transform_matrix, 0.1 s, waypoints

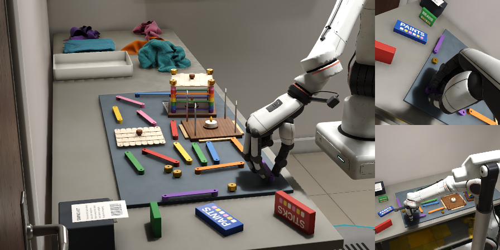R 496 342 42, -2 0 -100, 100 0 -2, 11, tips 22 49 177, 34 82 178, 9 81 178, -14 59 82, -31 59 74. Base. Camera 981 1706 711, -18 -92 -36, -98 20 0
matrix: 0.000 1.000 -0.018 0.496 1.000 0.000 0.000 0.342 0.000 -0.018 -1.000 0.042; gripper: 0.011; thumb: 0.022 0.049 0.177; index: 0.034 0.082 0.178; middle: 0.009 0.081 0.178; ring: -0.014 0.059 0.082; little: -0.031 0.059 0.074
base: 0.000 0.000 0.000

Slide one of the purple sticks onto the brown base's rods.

matrix: 0.000 1.000 -0.019 0.497 1.000 0.000 0.000 0.326 0.000 -0.019 -1.000 0.057; gripper: 0.000; thumb: 0.023 0.068 0.171; index: 0.032 0.073 0.175; middle: 0.008 0.073 0.174; ring: -0.014 0.060 0.080; little: -0.031 0.059 0.073
